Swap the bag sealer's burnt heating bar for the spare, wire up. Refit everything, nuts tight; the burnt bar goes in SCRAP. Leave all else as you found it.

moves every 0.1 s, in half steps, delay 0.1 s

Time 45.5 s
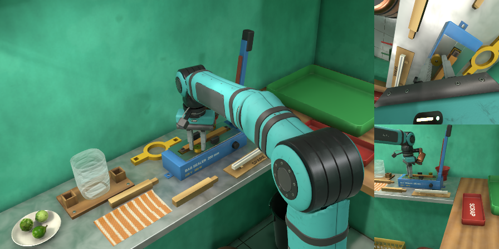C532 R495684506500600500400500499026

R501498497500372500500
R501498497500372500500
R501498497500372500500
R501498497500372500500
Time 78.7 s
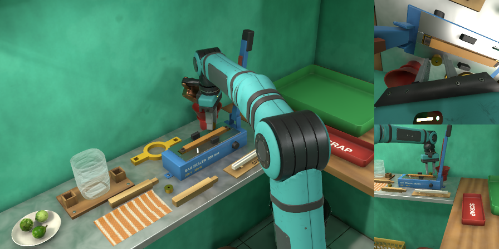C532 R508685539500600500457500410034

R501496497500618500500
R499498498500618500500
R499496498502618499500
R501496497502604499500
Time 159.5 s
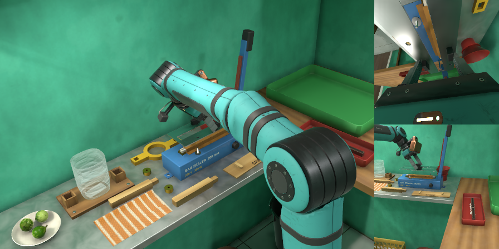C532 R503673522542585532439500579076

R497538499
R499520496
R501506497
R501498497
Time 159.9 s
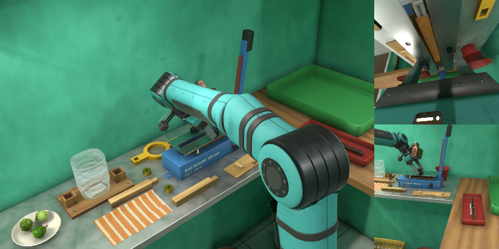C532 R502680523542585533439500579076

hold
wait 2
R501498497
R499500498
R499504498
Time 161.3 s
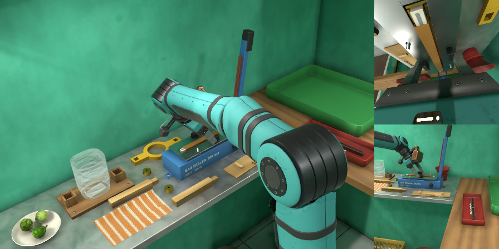C532 R502685523542585533439500579076

R499506498
R500502496
hold
hold
hold
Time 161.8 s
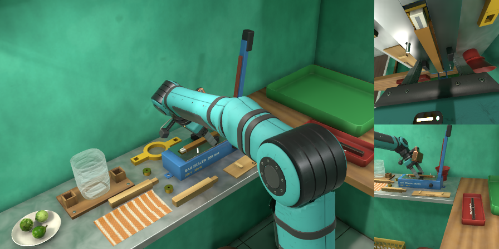C532 R502686523542585533439500579076

R501496497
hold
hold
hold
R501498497500500500514
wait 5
R501480497
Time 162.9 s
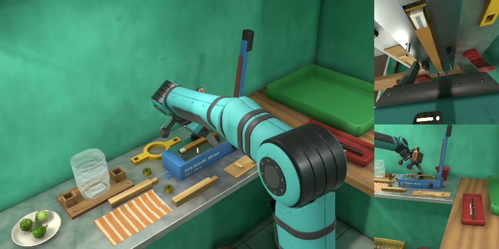C532 R502686523542585533439500579090

R498460494500498500493
R487436479495488504500
R475426458491476510481
R461448427483456517500
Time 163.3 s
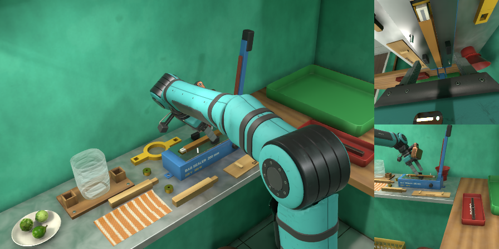C532 R500677520538587533433501574067

R449484402478442521486
R444512380472432522500
R445520371469430519490
R442522375465428516500
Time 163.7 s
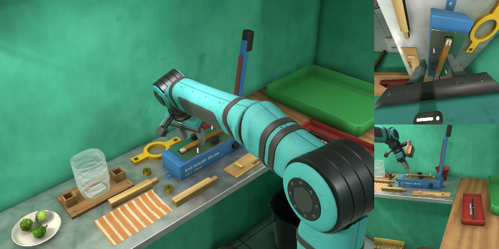C532 R492676502517594530412501547044

R436524386464430512500
R424532412462430508500
R419540437463436504500
R435558465470450501500
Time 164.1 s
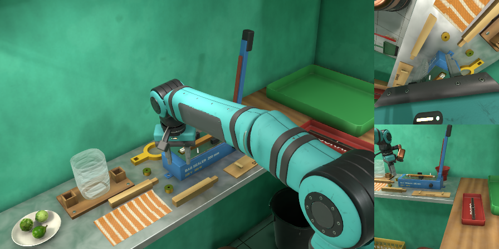C532 R478682482501600509400501498043

R458568480481468501500
R481560490
R493542494
R499522496
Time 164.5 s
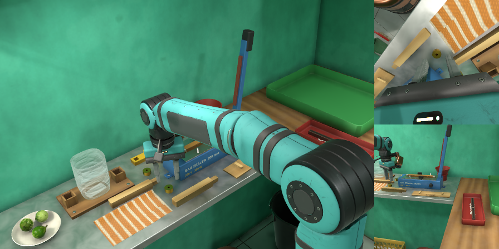C532 R472693480500600500401500484043

R501508497500500500500
hold
hold
hold
R499506498500500500495
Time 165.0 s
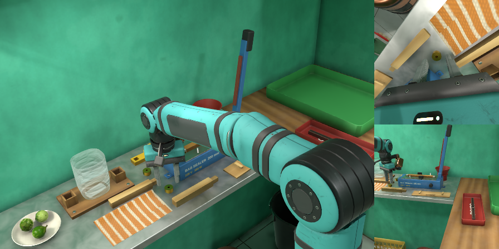C532 R472695479500600500401500484043

R501514497
R501522497
R503526497
R501524497
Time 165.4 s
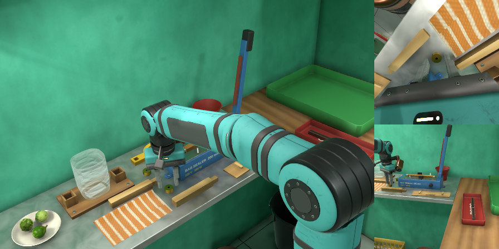C532 R472698479500600500401500484038

R501518497
R501510497
R501504497
hold
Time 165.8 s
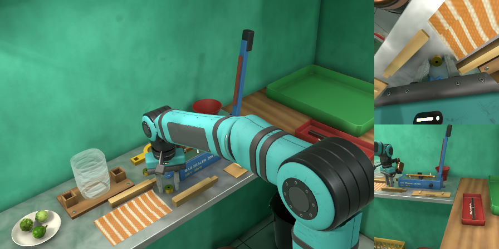C532 R472702479500600500401500484038

R499498498500500500482
hold
R501498497
hold
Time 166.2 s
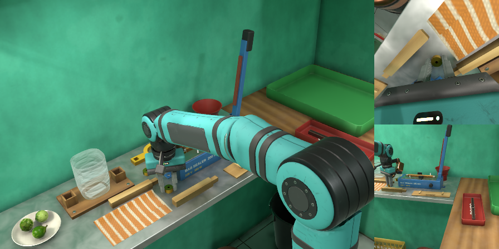C532 R472702479500600500401500484026

hold
R502498499500500500494
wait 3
R499482498
R501460497
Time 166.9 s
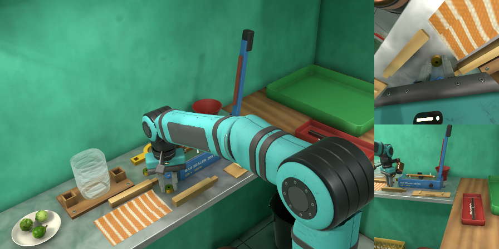C532 R472702480500600500401500484026

R504428500500494500500
R509402507501488502500
R519388521500470500500
R530386533500454500500
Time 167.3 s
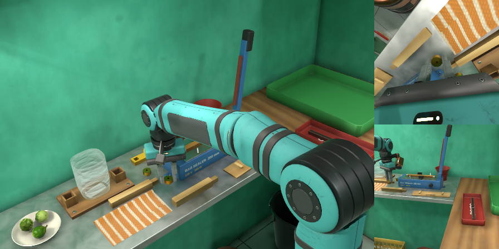C532 R473688481500600500402500479026

R541408544500438500500
R548434550500428500500
R551462553500424500500
R552478555502422499500
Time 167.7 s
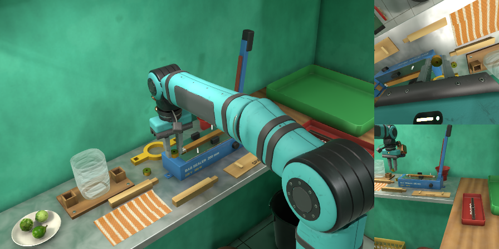C532 R481672489500600500419500442026

R551488553502422499500
R550496551502424499500
R548506550500430500500
R541518544500436500500
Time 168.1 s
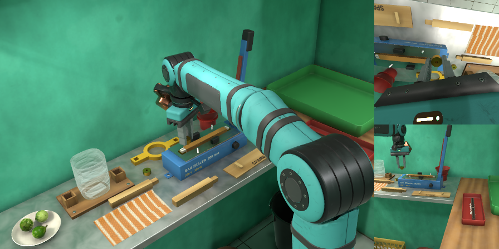C532 R489671499500600500451500413026

R530530531500452500500
R520538518502470499500
R509538507502486499500
R504530500
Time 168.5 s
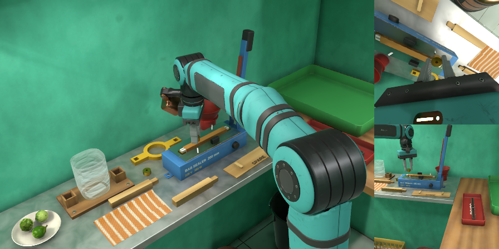C532 R495676506500600500482500402026

R501516497
R501506497500500500500
R501498497
hold
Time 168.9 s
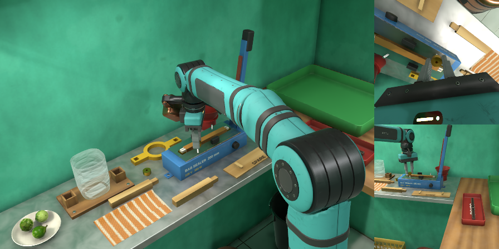C532 R495681506500600500485500401026

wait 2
R501500497
R501502497
R501506497
R501508497
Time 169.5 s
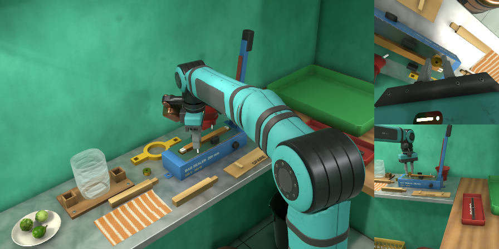C532 R495681506500600500485500401026

R501510497
R499508498
R499508498
R501506497
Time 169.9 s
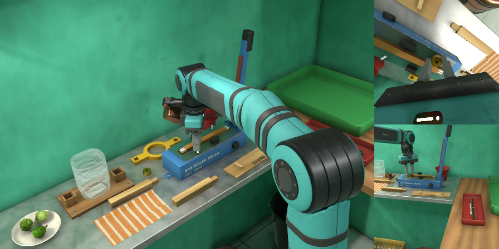C532 R495683506500600500485500401026

R501506497
hold
hold
R501500497500546500500
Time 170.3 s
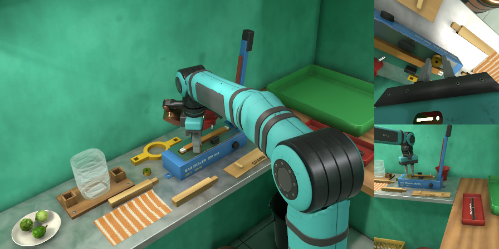C532 R495685506500600500485500401026

R501500497500592500500
R501500497500624500500
R501500497500628500500
R501500497500630500500
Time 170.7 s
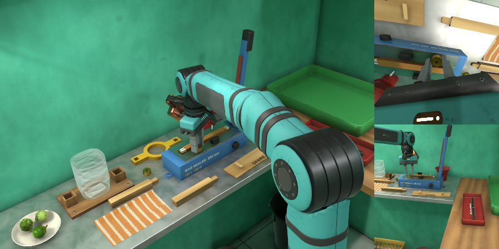C532 R495685506500600500434500425026

R501500497500630500500
R501500497500630500500
R501498497500628500500
R501498497500628500500
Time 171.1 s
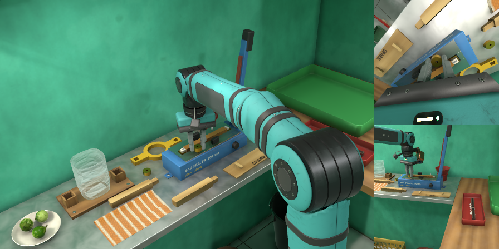C532 R495685506500600500400500499026

R501498497500630500500
R501498497500628500500
R501498497500628500500
R501498497500628500500
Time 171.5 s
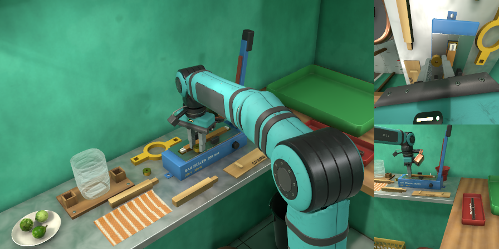C532 R495685506500600500425500566026

R501498497500628500500
R501498497500628500500
R501498497500624500500
R501498497500598500500
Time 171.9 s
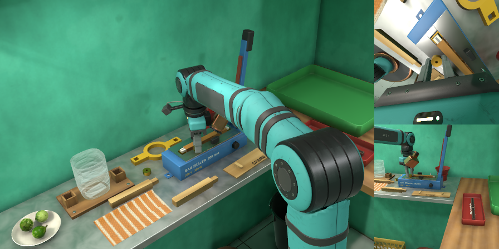C532 R495685506500600500498500600026

R501496497500558500500
R501496497500488500500
R501496497500424500510
R501496497500386500507
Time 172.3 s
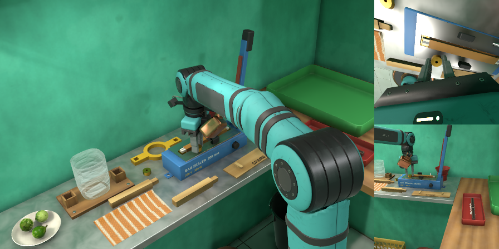C532 R495685506500600500531500595026

R501496497500374500500
R499496498502374499500
R499498498502374499500
R500498496500374500500
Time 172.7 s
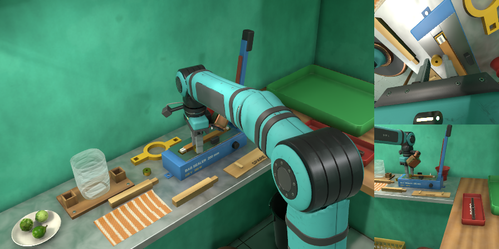C532 R495684506500600500453500588033

R501498497500374500500
R501496497500374500500
R501496497500374500500
R501496497500374500500
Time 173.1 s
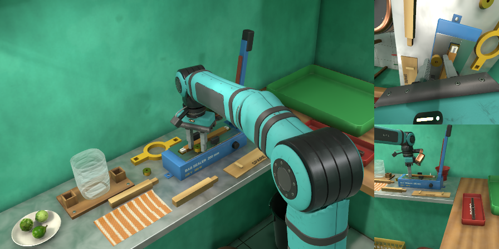C532 R495685506500600500403500526033

R501498497501374502500
R501498497501374502500
R501496497501374502500
R499496498500374500500
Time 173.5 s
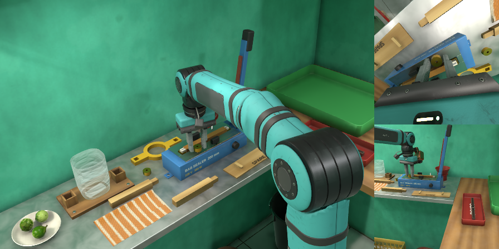C532 R495685506500600500415500447033

R499496498500374500500
R501498497500374500500
R501498497500372500500
R501498497500372500500
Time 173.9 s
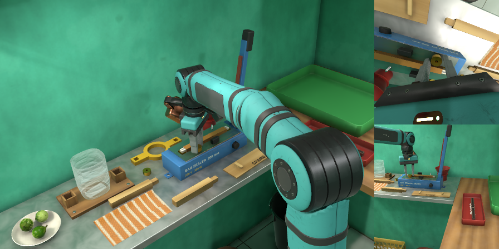C532 R495684506500600500471500404033

R501498497500374500500
R501496497500374500500
R501496497498374501500
R501496497498374501500
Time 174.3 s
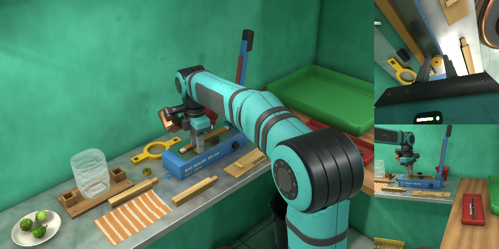C532 R495684506500600500560500420033

R501498497500390500500
R501498497500466500500
R499498496500550500487
R499498498500608500500
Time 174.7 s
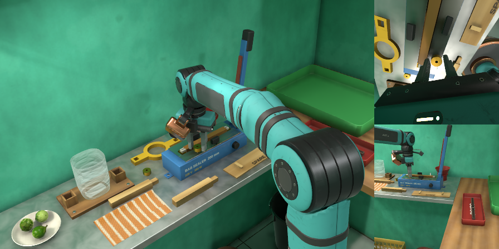C532 R495684506500600500590500457033

R501496497500624500500
R501496497500628500500
R501496497500628500500
R501496497502626499500
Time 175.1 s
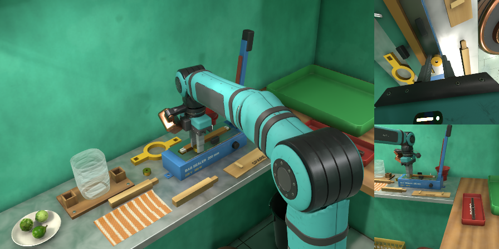C532 R495685506500600500532500405026

R501496497502626499500
R501496497500626500500
R501496497500626500500
R501496497502626499500
